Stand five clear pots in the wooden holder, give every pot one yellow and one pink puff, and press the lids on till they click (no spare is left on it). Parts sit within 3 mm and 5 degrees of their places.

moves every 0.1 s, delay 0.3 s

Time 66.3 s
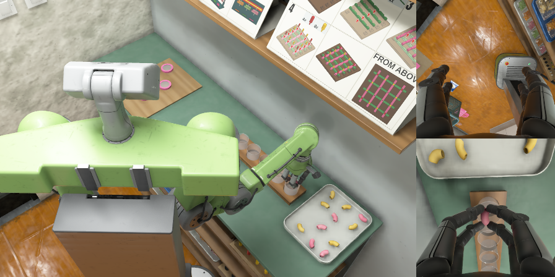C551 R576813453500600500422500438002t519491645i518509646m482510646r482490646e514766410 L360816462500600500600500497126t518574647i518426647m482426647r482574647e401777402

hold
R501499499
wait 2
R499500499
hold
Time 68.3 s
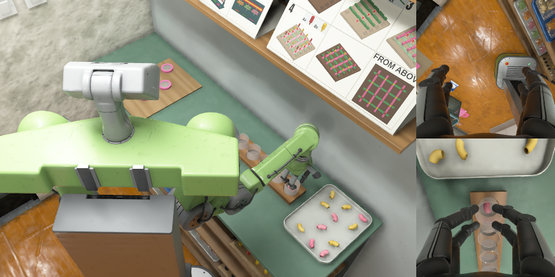C551 R577812453500600500422500437023t519481646i518520646m482519646r482480647e515766410 L359816462500600500600500497126t518574647i518426647m482426647r482574647e401777402

R549505470500487500500t500501500i500498499m500497499r500503499
R550511469500487499500t500505499i500493498m500492498r500508498
R540515475500490499500t500499500i500499500m500499500r500501500
R525517484500494499500t500502499i500495499m500495499r500505499
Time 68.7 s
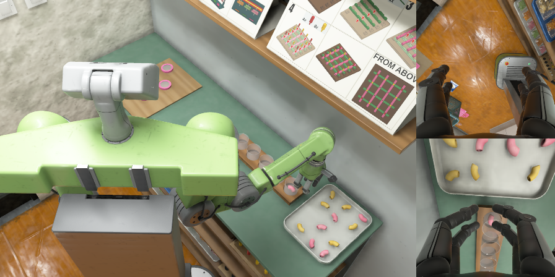C551 R592811444499600500432499427023t519480646i518520646m482519646r482481646e524763411 L359816462500600500600500497126t518574647i518426647m482426647r482574647e401777402

R512513491500497499500t500498501i500503501m500504501r500496501
R503506496i500503501
hold
Ri500502501m500502501
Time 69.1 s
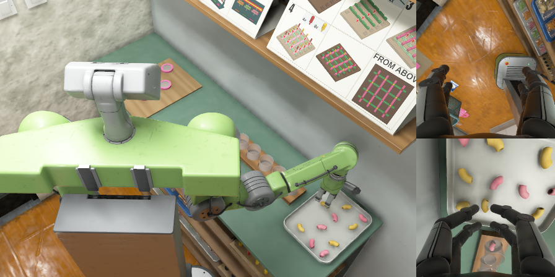C551 R604818436499600500440499420017t519482645i518515645m482515645r482485646e532763411 L360816462500600500600500497126t518574647i518426647m482426647r482574647e401777402

hold
R500504499
R500513499
R500518499
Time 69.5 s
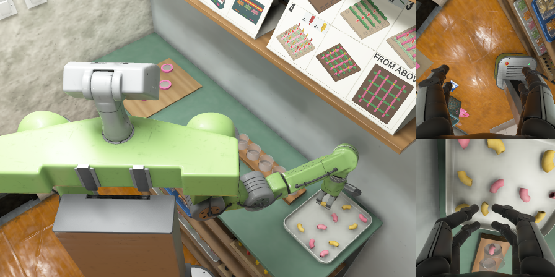C551 R604818436500600500440500420022t519481646i518519646m482519647r482481646e532763411 L360816462500600500600500497126t518574647i518426647m482426647r482574647e401777402

R499518500
R499513500t500504500i500495500m500495500r500504500
R499508499
Rt500505500i500495500m500495500r500504500
